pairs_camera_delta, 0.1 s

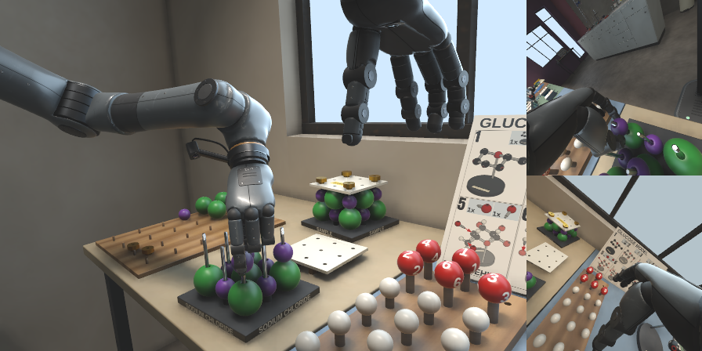R 129 -51 377, 8 98 20, 80 -18 57, 96, tips 17 -13 122, 29 106 123, 6 107 125, -18 107 121. L -24 120 548, 7 98 19, -9 -19 98, 15, tips 17 -25 123, 25 -66 125, 6 -45 63, -14 -43 56. Base. Camera 329, -8 -98 -20

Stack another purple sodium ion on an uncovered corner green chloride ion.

R: position x=+0 y=+0 z=+0 | L: position x=+1 y=+14 z=+3 rotation rx=+0.1 ry=+0.0 rz=-0.2 grip=-1 thumb thumb_x=+0 thumb_y=+1 thumb_z=+0 index index_x=+0 index_y=-1 index_z=+0 middle middle_x=+0 middle_y=+0 middle_z=+0 ring ring_x=+0 ring_y=+0 ring_z=+0 | base forward=+0 left=+0 turn_left=+0.0
